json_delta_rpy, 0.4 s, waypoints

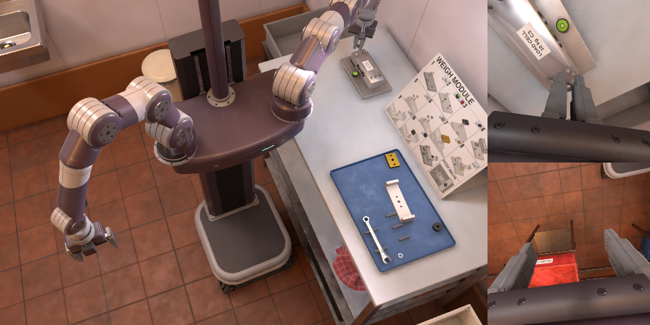R 237 -498 244, 0 0 -100, 0 100 0, 94. L -254 635 125, 1 -1 -100, -72 -70 0, 12. Base. Camera 824 -224 1496, -48 15 -87, 37 93 -4

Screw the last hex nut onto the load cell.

{"right": {"position": {"x": -0.2, "y": 0.5, "z": 0.2}, "rotation": {"roll": 0.0, "pitch": 0.1, "yaw": 0.0}}, "left": {"position": {"x": 0.6, "y": -0.4, "z": -7.8}, "grip": 0.00}, "base": {"forward": -0.4, "left": 0.0, "turn_left": 0.0}}
